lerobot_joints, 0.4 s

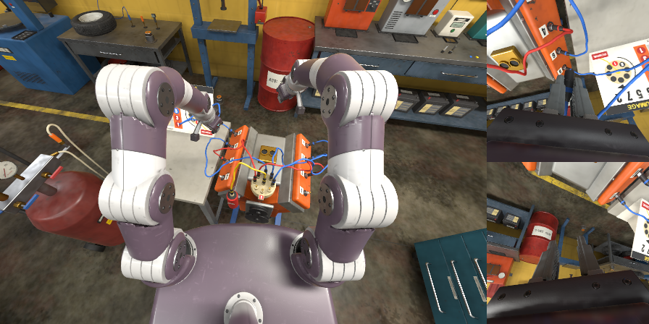R joints -2 24 17 78 1 26 -22, 640 -172 1261, 57 2 -82, -34 92 -21, 32. L joints -7 28 6 104 1 18 -30, 550 122 1177, 40 -6 -92, 55 82 18, 15. Torso joints 886. Base. Head 0 57. Camera 15 -3 1748, 54 0 -84, 0 -100 0
{"right_j1.pos": -1.8, "right_j2.pos": 24.4, "right_j3.pos": 17.1, "right_j4.pos": 77.9, "right_j5.pos": 0.6, "right_j6.pos": 25.8, "right_j7.pos": -22.4, "right_grip.pos": 34, "left_j1.pos": -7.4, "left_j2.pos": 28.3, "left_j3.pos": 6.0, "left_j4.pos": 103.7, "left_j5.pos": 1.4, "left_j6.pos": 18.2, "left_j7.pos": -29.5, "left_grip.pos": 16, "t1.pos": 886.0, "forward.pos": 0.0, "left.pos": 0.0, "turn_left.pos": 0.0, "pan.pos": 0.0, "tilt.pos": 57.3}

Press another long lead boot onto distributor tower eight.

{"right_j1.pos": -2.1, "right_j2.pos": 25.5, "right_j3.pos": 16.7, "right_j4.pos": 76.8, "right_j5.pos": -0.1, "right_j6.pos": 26.3, "right_j7.pos": -21.6, "right_grip.pos": 34, "left_j1.pos": -7.0, "left_j2.pos": 29.1, "left_j3.pos": 5.9, "left_j4.pos": 102.9, "left_j5.pos": 2.5, "left_j6.pos": 18.4, "left_j7.pos": -31.0, "left_grip.pos": 0, "t1.pos": 886.0, "forward.pos": -72.9, "left.pos": -57.5, "turn_left.pos": -9.1, "pan.pos": 0.0, "tilt.pos": 57.3}
